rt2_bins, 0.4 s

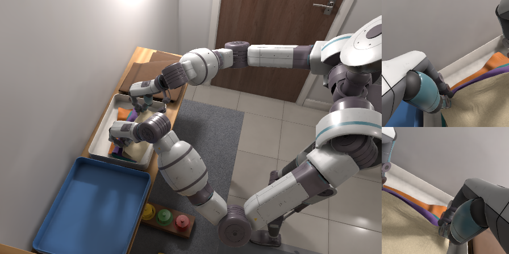R 796 84 411, 16 7 -99, 99 0 16, 0, tips 20 44 153, 30 59 154, 8 58 153. L 798 261 413, 16 -7 -98, -99 0 -16, 0, tips 19 -47 154, 30 -62 155, 6 -64 154. Base. Camera 420 898 1522, 10 -57 -82, -97 -23 4

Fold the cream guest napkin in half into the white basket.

0 132 128 125 128 128 128 254 128 128 128 128 128 128 128 128 128 132 128 124 128 128 128 255 128 128 128 128 128 128 128 128 128 128 128 128
